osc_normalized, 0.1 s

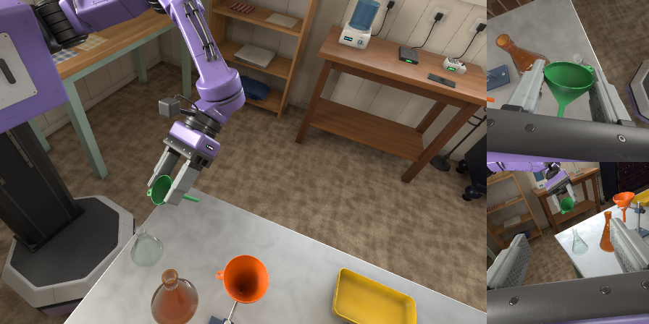R 499 -312 268, 27 96 -7, 96 -28 -10, 94. L 579 43 174, -3 -77 -64, -91 29 -31, 53. Camera 805 -163 579, -26 64 -73, 86 50 13

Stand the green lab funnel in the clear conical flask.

[0.000, 0.000, 0.000, 0.000, 0.000, 0.000, -1.00, -0.010, -0.031, 0.030, -0.087, 0.023, 0.061, -0.04]
